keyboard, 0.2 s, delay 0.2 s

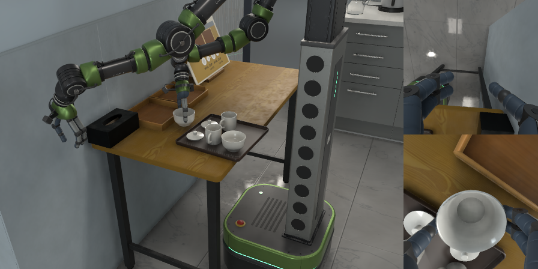R -97 759 1579, 0 100 0, -16 0 99, 83, tips 0 -50 145, 12 50 146, -12 50 147. L -450 655 1183, 4 100 2, -87 2 49, 52, tips 0 36 145, 12 -33 146, -12 -33 146. Base. Camera 826, -1 48 88, 100 3 0

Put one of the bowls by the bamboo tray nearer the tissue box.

R> f5 x15
